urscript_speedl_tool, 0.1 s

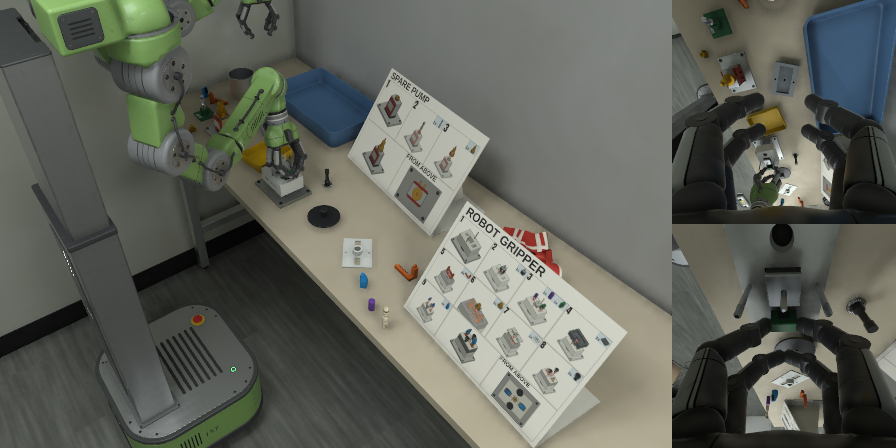R -132 1033 1337, 18 95 -26, 80 1 59, 20, tips 18 -18 146, 18 18 147, -18 6 143, -18 -6 142. L -236 803 1739, 0 100 0, 93 0 36, 40, tips 18 28 146, 18 -28 146, -18 -28 146, -18 28 147. Base. Camera 1124, 0 68 74, 100 1 0

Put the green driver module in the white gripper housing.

speedl(in_tool([0.005, 0.001, 0.016, 0.00, 0.00, 0.00]), a=5) # right
rq_move(244) # right
set_thumb([0.000, 0.000, 0.000]) # right
set_index([0.000, 0.000, 0.000]) # right
set_middle([0.000, 0.000, 0.000]) # right
set_ring([0.000, 0.000, 0.000]) # right
speedl(in_tool([0.000, 0.000, 0.000, 0.00, 0.00, 0.00]), a=5) # left
rq_move(175) # left
set_thumb([0.000, 0.000, 0.000]) # left
set_index([0.000, 0.000, 0.000]) # left
set_middle([0.000, 0.000, 0.000]) # left
set_ring([0.000, 0.000, 0.000]) # left
set_base([0.000, 0.000, 0.00])
